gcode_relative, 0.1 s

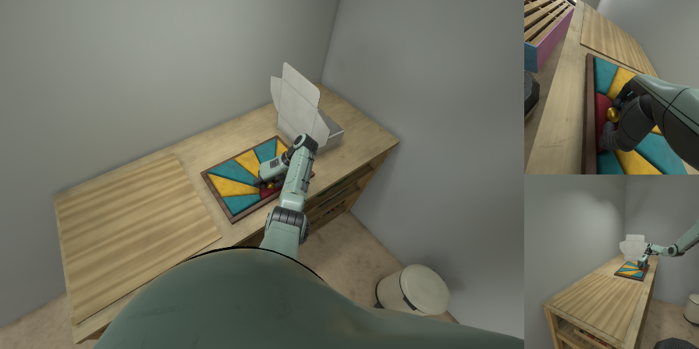R 600 -192 36, 1 0 -100, 20 98 0, 21, tips 22 28 129, 22 84 131, 8 52 89, -13 48 80. Base. Camera 100 -20 872, 56 -15 -82, -27 -96 0

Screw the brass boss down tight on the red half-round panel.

G91 G1 X0.4 Y0.5 Z0.5 A0.0 B-0.4 C6.7 S13.9
M100 (index) 1.1 -0.9 0.0
